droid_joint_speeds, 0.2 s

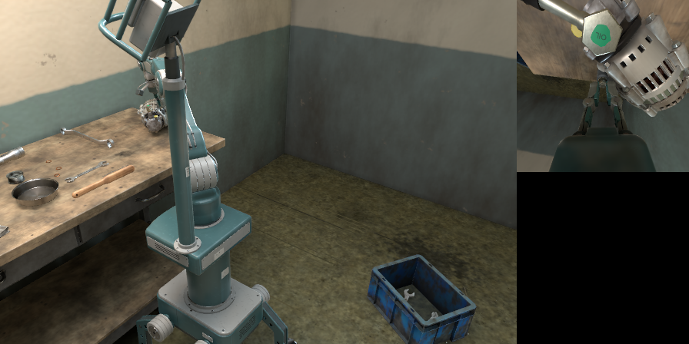R joints 28 43 56 -11 84 58, 554 -332 1037, -13 -15 -98, 99 8 -14, 9. Base. Camera -893 938 1748, 50 -71 -49, -81 -58 1

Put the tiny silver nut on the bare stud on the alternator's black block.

[0.00, -0.01, 0.01, 0.00, -0.01, 0.98, 1.00, 0.000, 0.000, 0.00]
